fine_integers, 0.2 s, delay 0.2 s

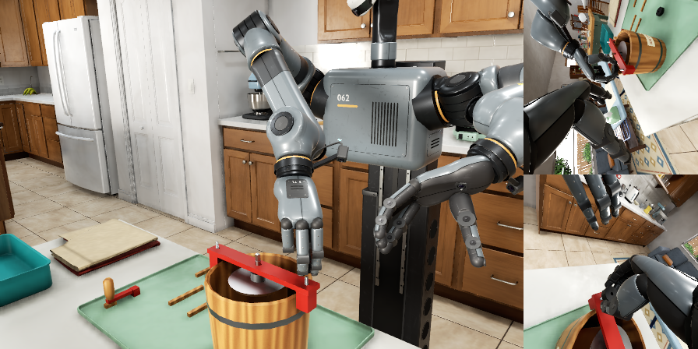R 604 148 255, -1 0 -100, 77 64 -1, 24, tips 16 26 123, 25 66 125, 6 66 125, -14 42 56. L 584 331 320, 69 15 -71, -21 98 0, 96, tips 17 13 122, 29 -106 123, 6 -107 125, -18 -107 121. Camera 1134 516 576, -73 -63 -26, -65 76 -3
60365,14780,25544,-13292,-28343,110,2407,1639,2555,12309,2524,6598,12458,560,6627,12452,-1352,4241,5642,58418,33092,31996,-2466,23478,1017,9600,1687,1264,12196,2906,-10599,12348,560,-10691,12459,-1799,-10701,12099

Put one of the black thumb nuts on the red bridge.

60355,14830,24703,-13278,-28326,131,949,1786,4022,11920,2424,5793,12251,560,5916,12219,-1329,4164,5687,58407,33096,32000,-2467,23475,1019,9600,1684,1261,12197,2905,-10594,12350,560,-10685,12460,-1800,-10705,12098
